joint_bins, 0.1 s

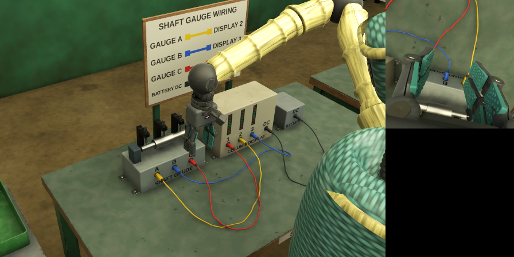R joints 130 40 54 123 -69 -69 84, 604 -128 1076, 3 -1 -100, 26 97 0, 60. Torso joints 666. Base. Camera -47 740 1869, 51 -65 -56, -78 -63 2

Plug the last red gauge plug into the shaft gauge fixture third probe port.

done
